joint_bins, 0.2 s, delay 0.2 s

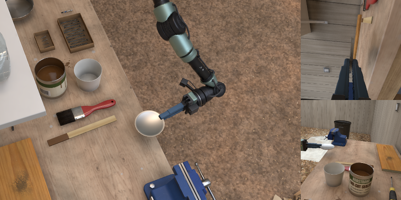R joints -43 70 -135 45 43 -112 49, 484 283 946, 82 -57 0, 0 0 -100, 6. Torso joints 651. Camera 1326 430 2405, -52 -12 -85, -36 93 9

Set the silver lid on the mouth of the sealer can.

127 128 127 127 129 129 128 0 142
